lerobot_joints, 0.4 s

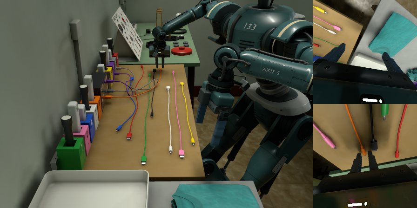R joints 76 114 -101 109 68 -73 116, 188 -626 31, -13 -31 -94, 92 -40 0, 20. L joints 85 74 -74 117 87 -90 34, 428 328 180, 21 -3 -98, 14 99 0, 110. Torso joints 316. Base. Camera 835 1015 638, -32 -84 -43, -93 36 -2
{"right_j1.pos": 76.1, "right_j2.pos": 113.5, "right_j3.pos": -101.4, "right_j4.pos": 109.2, "right_j5.pos": 67.6, "right_j6.pos": -73.0, "right_j7.pos": 116.3, "right_grip.pos": 18, "left_j1.pos": 85.0, "left_j2.pos": 73.7, "left_j3.pos": -74.1, "left_j4.pos": 116.6, "left_j5.pos": 86.8, "left_j6.pos": -90.5, "left_j7.pos": 34.1, "left_grip.pos": 100, "t1.pos": 315.6, "forward.pos": 0.0, "left.pos": 0.0, "turn_left.pos": 0.0}

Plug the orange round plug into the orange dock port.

{"right_j1.pos": 75.5, "right_j2.pos": 112.3, "right_j3.pos": -104.3, "right_j4.pos": 109.0, "right_j5.pos": 66.0, "right_j6.pos": -69.9, "right_j7.pos": 117.7, "right_grip.pos": 18, "left_j1.pos": 85.2, "left_j2.pos": 73.5, "left_j3.pos": -74.0, "left_j4.pos": 116.6, "left_j5.pos": 86.9, "left_j6.pos": -90.8, "left_j7.pos": 34.2, "left_grip.pos": 100, "t1.pos": 314.2, "forward.pos": 0.0, "left.pos": 0.0, "turn_left.pos": 0.0}
